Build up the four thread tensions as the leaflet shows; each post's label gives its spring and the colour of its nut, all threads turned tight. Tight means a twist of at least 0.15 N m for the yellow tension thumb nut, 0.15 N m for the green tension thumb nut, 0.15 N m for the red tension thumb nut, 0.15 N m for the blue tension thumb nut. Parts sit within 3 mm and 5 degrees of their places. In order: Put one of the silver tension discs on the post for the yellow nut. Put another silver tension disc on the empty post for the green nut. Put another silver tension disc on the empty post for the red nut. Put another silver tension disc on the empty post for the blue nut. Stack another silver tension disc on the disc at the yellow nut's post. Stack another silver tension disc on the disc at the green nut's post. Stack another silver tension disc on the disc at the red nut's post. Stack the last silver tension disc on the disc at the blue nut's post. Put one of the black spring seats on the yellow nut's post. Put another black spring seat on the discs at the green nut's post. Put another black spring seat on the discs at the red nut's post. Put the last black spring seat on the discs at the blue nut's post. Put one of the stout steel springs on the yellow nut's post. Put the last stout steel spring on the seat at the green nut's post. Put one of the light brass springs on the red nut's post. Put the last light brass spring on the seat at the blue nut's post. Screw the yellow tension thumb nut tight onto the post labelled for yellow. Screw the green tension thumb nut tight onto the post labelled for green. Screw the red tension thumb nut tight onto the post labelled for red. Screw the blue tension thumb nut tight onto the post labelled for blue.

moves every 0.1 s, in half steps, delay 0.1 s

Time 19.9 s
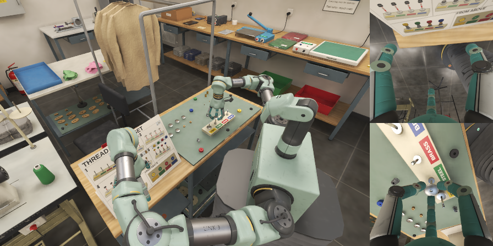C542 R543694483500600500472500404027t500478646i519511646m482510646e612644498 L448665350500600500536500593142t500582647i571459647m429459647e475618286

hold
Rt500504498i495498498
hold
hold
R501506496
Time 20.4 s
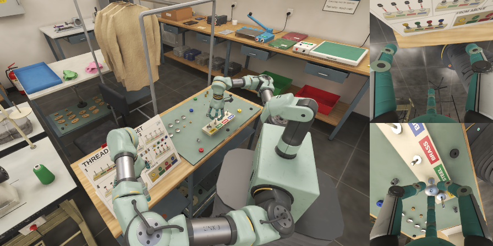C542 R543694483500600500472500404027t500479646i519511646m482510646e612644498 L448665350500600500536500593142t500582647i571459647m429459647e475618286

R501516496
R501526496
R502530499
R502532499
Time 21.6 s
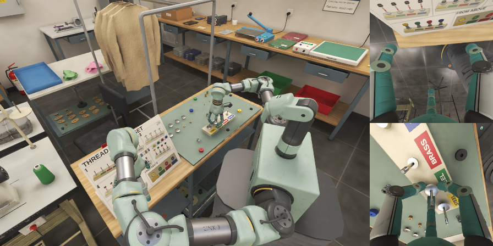C542 R543704483500600500473500404028t500478646i519511646m481510646e612646498 L448665350500600500536500593142t500582647i571459647m429459647e475618286

Rt500496500i503502500m497502500
Rt500495500i504502500m496502500
Rt500495500i505503500m495503500
R501498496t500496500m496503500
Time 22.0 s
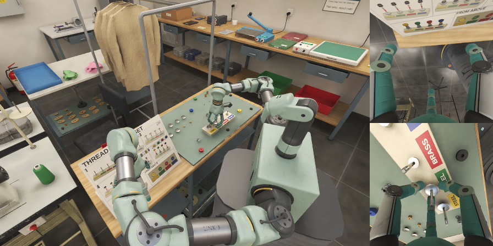C542 R543704484500600500474500403035t500474646i522513646m478512646e612646498 L448665350500600500536500593142t500582647i571459647m429459647e475618286

hold
R501488496
R503472497
R501444498e494480498
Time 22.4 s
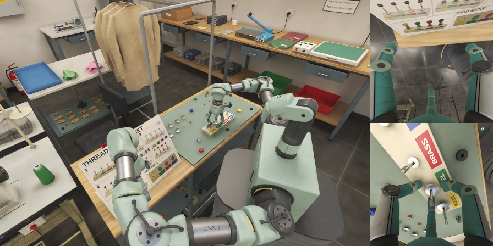C542 R543703483500600500474500403042t500471646i525515646m475514646e612646498 L448665350500600500536500593142t500582647i571459647m429459647e475618286

R501414498
R482406505
R451424519
R417458534
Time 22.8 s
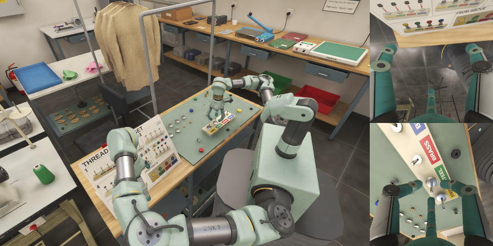C542 R542691484499600500474500403043t500471646i525515646m475514646e609642498 L448665350500600500536500593142t500582647i571459647m429459647e474618286

R393490546
R383514549
R378524552500502500500
R378530552
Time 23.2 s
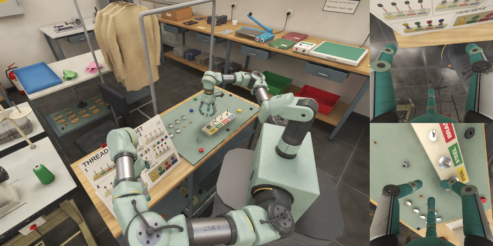C542 R525690491500600500474500403043t500471646i525515646m475514646e592639498 L448665350500600500536500593142t500582647i571459647m429459647e474618286

R378530552
R381532551
R386532548
R398534543
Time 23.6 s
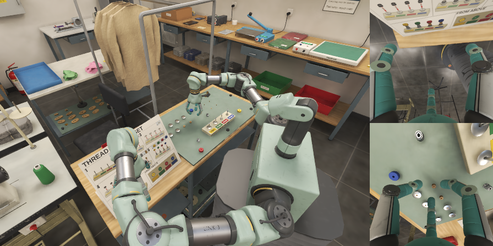C542 R505695500501600499473499404043t500471646i525515646m475514646e573640495 L448665350500600500536500593142t500582647i571459647m429459647e475618286

R417536536
R441538524
R467536513502502501500
R486526504
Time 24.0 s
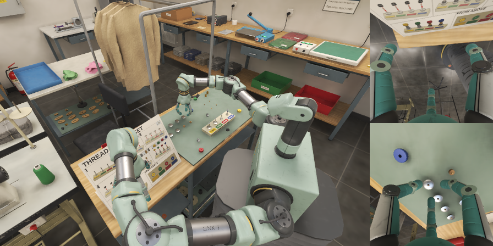C542 R492701506501600499473499404043t500471646i525515646m475514646e560643491 L448665350500600500536500593142t500582647i571459647m429459647e475618286

R498516501
hold
hold
hold
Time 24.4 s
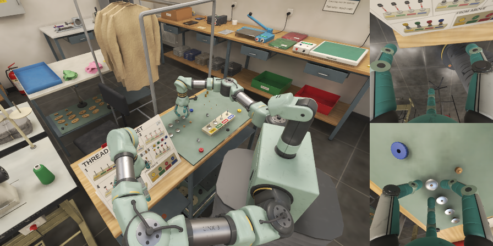C542 R490704506500600500472500404043t500471646i525515646m475514646e559644490 L448665350500600500536500593142t500582647i571459647m429459647e475618286

hold
R503504497
R502512499
R502520499
R501524498
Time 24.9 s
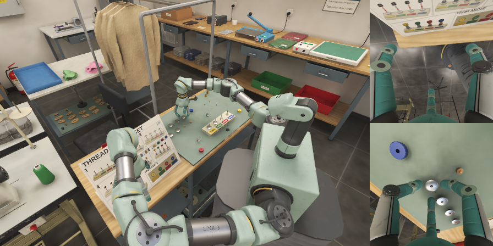C542 R490706507500600500473500404043t500471646i525515646m475514646e559645490 L448665350500600500536500593142t500582647i571459647m429459647e475618286

R501520496
R501514496t500503500i497498500m503498500
R503506497499498502500t500510500i491495500m509495500
R502500499499496502500t500502500i496498499m504498499
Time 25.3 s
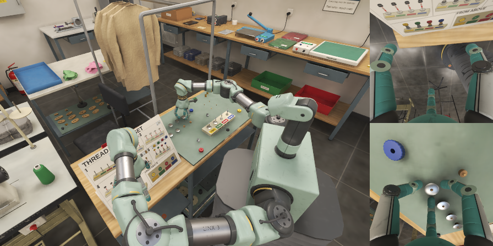C542 R490709506500600500473500404037t500474646i523513646m477513646e559647491 L448665350500600500536500593142t500582647i571459647m429459647e475618286

Rt500501500i499499500m502499500
Rt500502500i499499500m501499500
Rt500505499i496497499m504498499
Rt500508498i491495497m509495497
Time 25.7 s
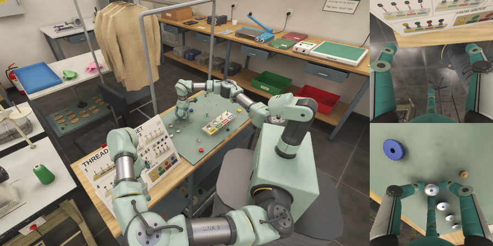C542 R490710507500600500474499403029t500478646i520512646m481511646e560647491 L448665350500600500536500593142t500582647i571459647m429459647e475618286

hold
Rt500503499i494497498m504497498
Ri495497498
hold
R501494498
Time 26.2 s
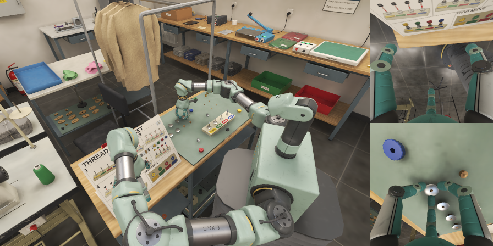C542 R490710506500600500474499403027t500479646i519511646m482510646e560647491 L448665350500600500536500593142t500582647i571459647m429459647e475618286

R501486498
R505468497
R512442495
R538430490
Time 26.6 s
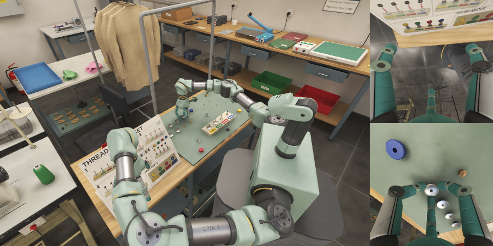C542 R491706506500600500474500403027t500479646i519511646m482510646e560645491 L448665350500600500536500593142t500582647i571459647m429459647e475618286

R575430485
R613442479501502498500
R635454475
R642462471t500504499i494497498m505498499
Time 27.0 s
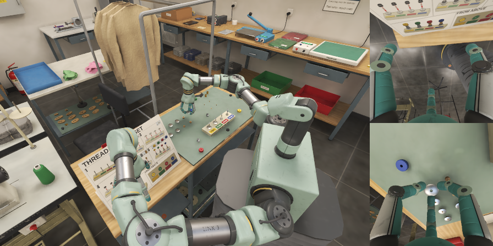C542 R505696504500600500474500404027t500479646i519511646m482510646e576640496 L448665350500600500536500593142t500582647i571459647m429459647e475618286

R644466471t500504498i493496497m506497498
R642466471t500505498m507497497
R642466471
R642468471500502500500
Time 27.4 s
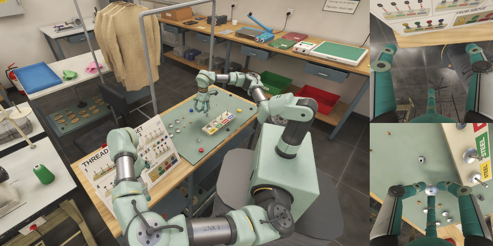C542 R528691500500600500474500404026t500479646i519511646m482510646e598640499 L448665350500600500536500593142t500582647i571459647m429459647e475618286

R639468472
R626478474
R607494477
R576512483
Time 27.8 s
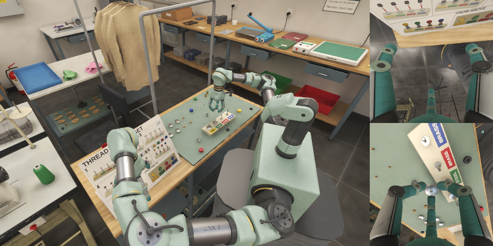C542 R549687496499600501473500404026t500479646i519511646m482510646e618644496 L448665350500600500536500593142t500582647i571459647m429459647e474618286

R545522488t500504498i494496497m505497498
R521524494t500503499i496497498m503497499
R507516496
hold
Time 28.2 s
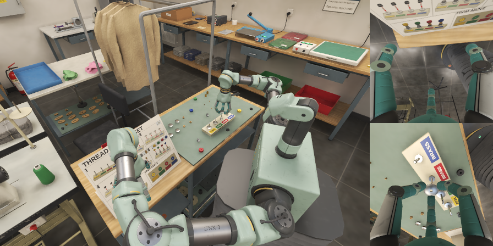C542 R555691495500600500473500404027t500478646i519510646m481510646e624646495 L448665350500600500536500593142t500582647i571459647m429459647e474618286

R501500498
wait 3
R501500496
R501502496
R501506496
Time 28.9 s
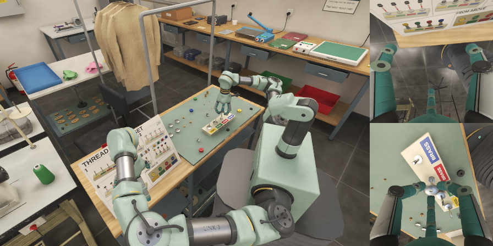C542 R555692495500600500473500404027t500478646i519510646m481510646e624646495 L448665350500600500536500593142t500582647i571459647m429459647e474618286

R503506497
R502504499
R501502498
R501500498
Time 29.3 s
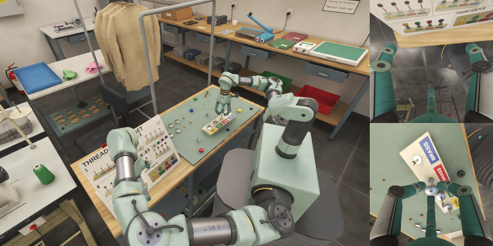C542 R555693494500600500473500404027t500478646i519510646m481510646e624647495 L448665350500600500536500593142t500582647i571459647m429459647e474618286

hold
hold
hold
R501506496
R501516496i496498499m505498498
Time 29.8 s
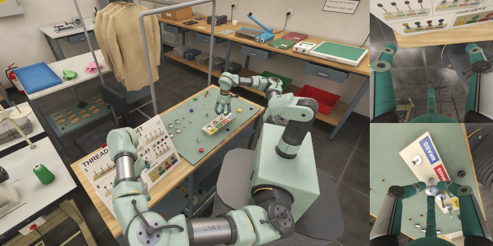C542 R555694494500600500473500404027t500478646i519510646m481510646e624647495 L448665350500600500536500593142t500582647i571459647m429459647e474618286

R503526497
R502530499
R502532499
R501532498
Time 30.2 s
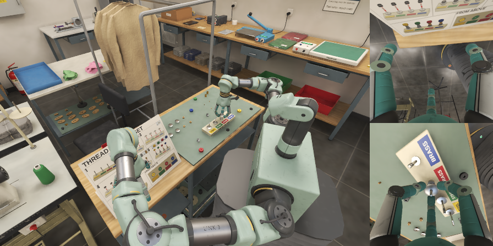C542 R555699494500600500473500404027t500478646i519511646m482510646e625647495 L448665350500600500536500593142t500582647i571459647m429459647e474618286

R501526498
R501520498
R501512498
R501506496t500502499i497498499m503498499
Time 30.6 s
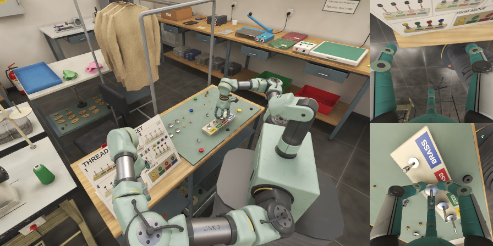C542 R555703495500600500473500404027t500478646i519511646m482510646e625648495 L448665350500600500536500593142t500582647i571459647m429459647e474618286

R501500496500498500500t500501500i499499500m501499500
Rt500499500i501500500m499500500
R501498498500496500500t500498500i502501500m498501500
Rt500497500i503502500m497502500
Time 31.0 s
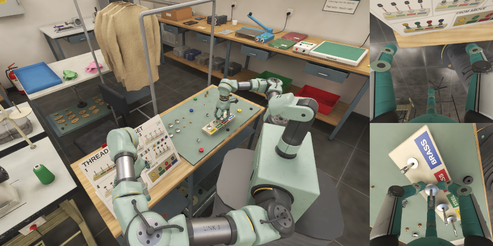C542 R555704494500600500474500404030t500477646i521511647m480511646e625648495 L448665350500600500536500593142t500582647i571459647m429459647e474618286

Rt500496500i504503500m496503500
R502496499t500495500i505503500m495503500
Rt500496500i505503500m496503500
Rt500497500i504503500m497502500
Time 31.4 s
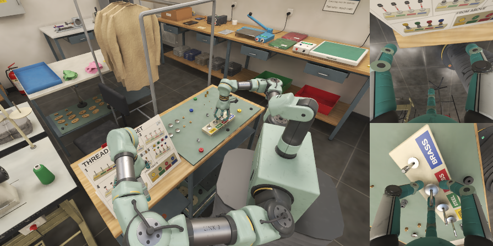C542 R555704495500600500474500403040t500472646i525514646m476514646e625648495 L448665350500600500536500593142t500582647i571459647m429459647e474618286

R501486496i501501500
R501470496
R499440498
R499408498
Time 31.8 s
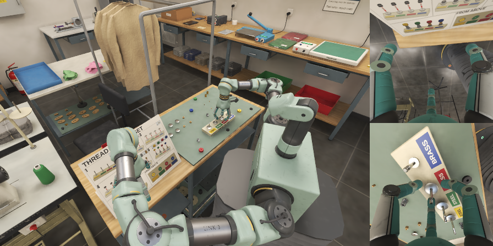C542 R555700494500600500475500403043t500470646i526515646m474515646e625647495 L448665350500600500536500593142t500582647i571459647m429459647e474618286

R475404499
R436428498e422466517
R394466498e389460522
R368496501500502500500
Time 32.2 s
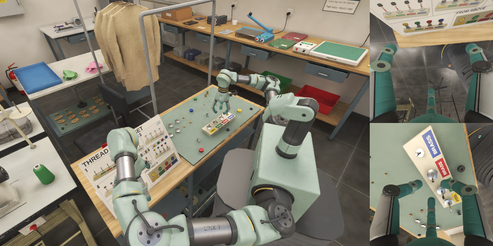C542 R547688495500600500475500403043t500470646i526515646m474515646e616643497 L448665350500600500536500593142t500582647i571459647m429459647e474617286

R360512501
R358520500
R358522500
R358522500
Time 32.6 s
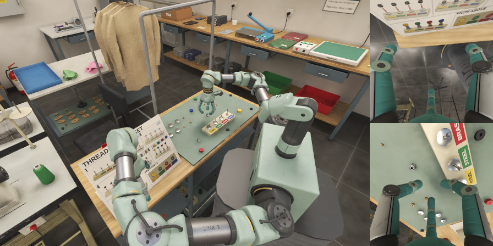C542 R524691495500600500474500404043t500470646i526515646m474515646e594639498 L448665350500600500536500593142t500582647i571459647m429459647e474618286

R358522500
R358522500
R361522499
R365524500502502501500
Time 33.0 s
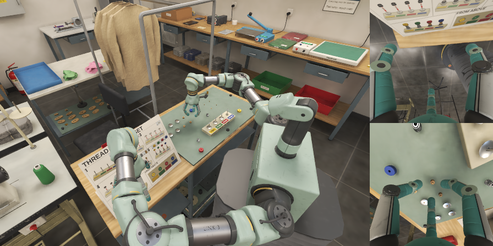C542 R500695496500600499474500404043t500470646i526515646m474515646e571639495 L448665350500600500536500593142t500582647i571459647m429459647e475618286

R377526499
R398530499
R427534500
R459534498
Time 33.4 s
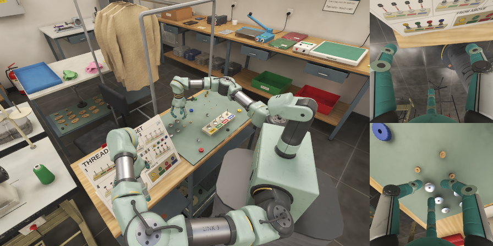C542 R482700496501600500473500404043t500470646i526515646m474515646e552641487 L448665350500600500536500593142t500582647i571459647m429459647e475618286

R482526499
R496516499
hold
hold
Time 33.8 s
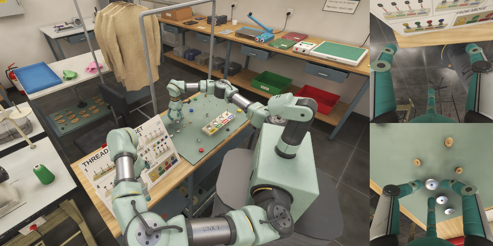C542 R480704496500600500473500404043t500470646i526515646m474515646e550644485 L448665350500600500536500593142t500582647i571459647m429459647e475618285

hold
hold
R502504499
R502512499
R503520497
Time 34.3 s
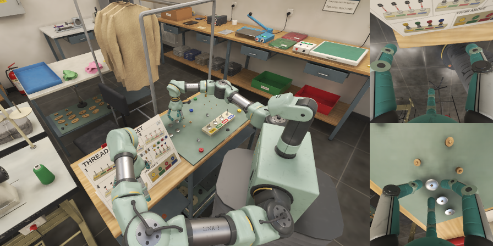C542 R480705496500600500473500404043t500470646i526515646m474515646e550644485 L448665350500600500536500593142t500582647i571459647m429459647e475618285

R503524497
R501520496
R502514499t500503500i497498500m503498500
R502506499500498500500t500511500i490494500m509495500
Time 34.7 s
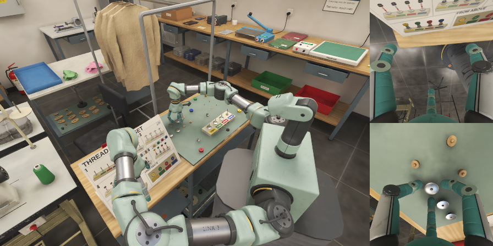C542 R480709496500600500473500404043t500471646i526515646m475515646e550646485 L448665350500600500536500593142t500582647i571459647m429459647e475618286

R502502499t500503499i496498499m504498499
Rt500501500i498499500m502499500
R501498498500498500500t500500501i499500500m501500500
Rt500505500i495497499m505497499
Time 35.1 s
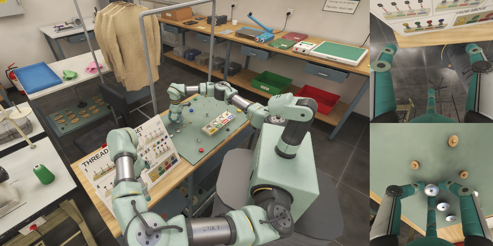C542 R480710496500600500474500404032t500475646i521512646m479512646e550647485 L448665350500600500536500593142t500582647i571459647m429459647e475618286

Rt500508498i491494497m509495497
Rt500502500i500499500m501499500
Rt500503499i496498499m502499499
R502496499t500504499i495497498m503498499
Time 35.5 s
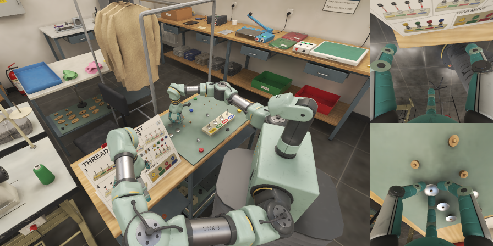C542 R479710496500600500474500403028t500478647i520511647m482511646e550647485 L448665350500600500536500593142t500582647i571459647m429459647e475618286

Rt500505498i493496497m505497498
R502492499
R502486499
R505470497
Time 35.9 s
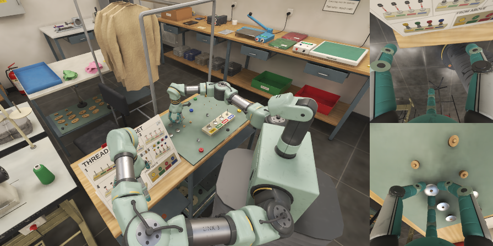C542 R480709496500600500474500403027t500479646i519511646m482511646e550646485 L448665350500600500536500593142t500582647i571459647m429459647e475618286

R509446498
R535432500
R573434507
R612446510
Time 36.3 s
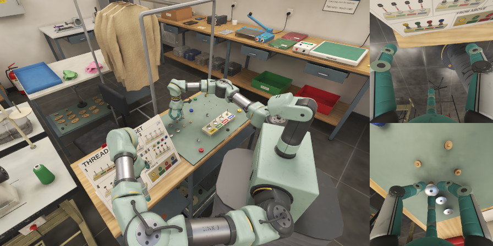C542 R484700496500600500474500403027t500479646i519511646m482511646e554641488 L448665350500600500536500593142t500582647i571459647m429459647e475618286

R633460514
R642468514
R644472513498502499500t500505498i493496497m505496498
R642474512t500506498i492496497m506495497
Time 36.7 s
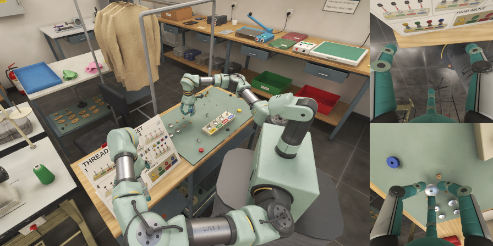C542 R506695499500600500474500403026t500479646i519511646m482511646e576639496 L448665350500600500536500593142t500582647i571459647m429459647e475618286

R642474512m507495497
R642474512
R642472512i493495497
R642472512m507496497
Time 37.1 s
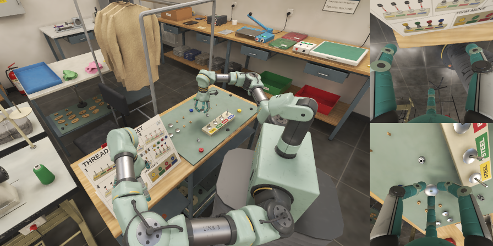C542 R528691502499600500473500404026t500479647i518511646m482510646e599640499 L448665350500600500536500593142t500582647i571459647m429459647e474618286

R642472512
R640476512501502498500
R636480511
R624490511
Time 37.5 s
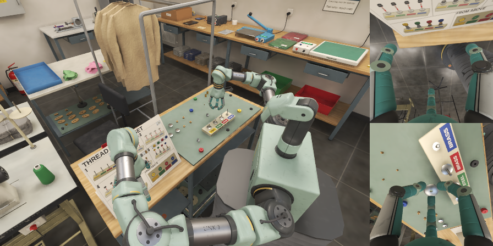C542 R551687504500600500473500404026t500479647i518511646m482510646e620644496 L448665350500600500536500593142t500582647i571459647m429459647e474618286

R606504508
R576518505
R543526502t500505498i495497498m505498498
R519524499500500500500
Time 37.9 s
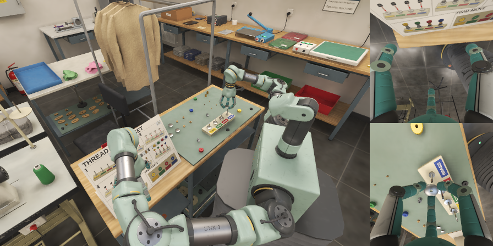C542 R566690506500600500473500404026t500479647i518511646m482510646e632649492 L448665350500600500536500593142t500582647i571459647m429459647e474618286

R507516498
hold
hold
hold
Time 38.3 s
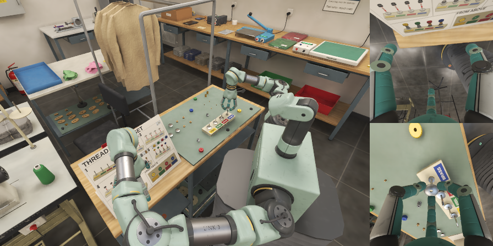C542 R566692506500600500473500404026t500479646i519511646m482511646e633650492 L448665350500600500536500593142t500582647i571459647m429459647e474618286

hold
R501498498
R501502498
R501504498
R501506498e496506501
R501504498e494508498
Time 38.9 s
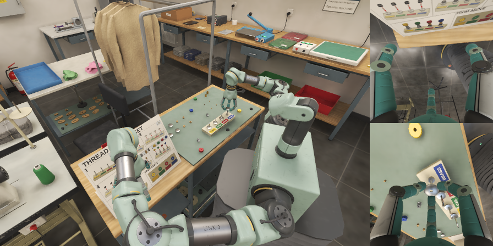C542 R566693506500600500472500404026t500479646i519511646m482511646e634650492 L448665350500600500536500593142t500582647i571459647m429459647e474618286

R501504498
hold
hold
hold
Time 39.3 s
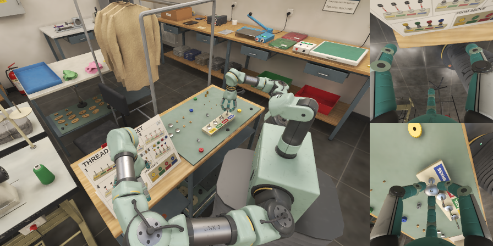C542 R566694506500600500472500404026t500479646i519511646m482511646e633651492 L448665350500600500536500593142t500582647i571459647m429459647e474618286

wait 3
Rm504496498
R501496496
hold
hold
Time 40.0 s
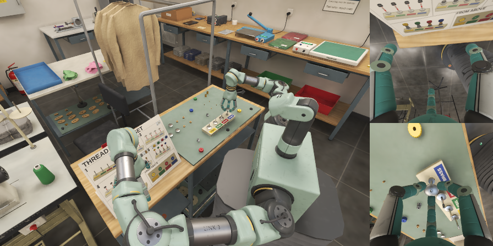C542 R566694506500600500473500404026t500479646i519511646m482510646e633651492 L448665350500600500536500593142t500582647i571459647m429459647e474618286

hold
R501504498
R501514498
R501524498
R501530498
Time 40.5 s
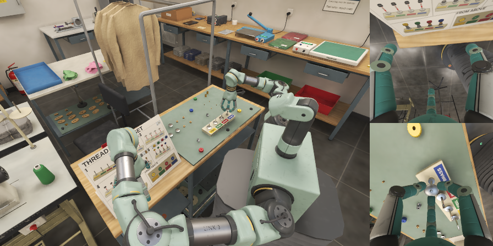C542 R566695506500600500473500404026t500479646i519511646m482510646e634651491 L448665350500600500536500593142t500582647i571459647m429459647e474618286

R502534499
R501532496
R501526496
R501520498
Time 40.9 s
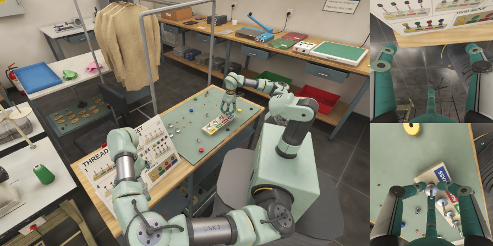C542 R566701506500600500473500404026t500479646i519511646m482510646e634652491 L448665350500600500536500593142t500582647i571459647m429459647e474618286

R502512499
R502506499t500503499i496497499m504498499
R501502498500498500500t500501500i499499500m501499500
R501498498500496500500t500499500i501500500m499500500
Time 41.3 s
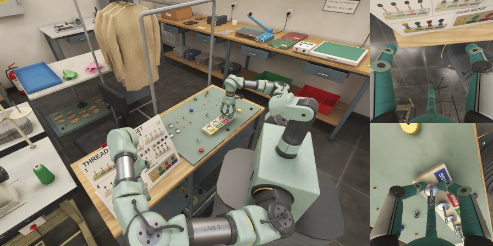C542 R566704506500600500473500404027t500479647i519511646m482511646e635652491 L448665350500600500536500593142t500582647i571459647m429459647e474618286

Rt500498500i502501500m498501500
Rt500497500i503502500m497502500
Rt500496500i504502500m496502500
Rt500493500i505503500m495503500
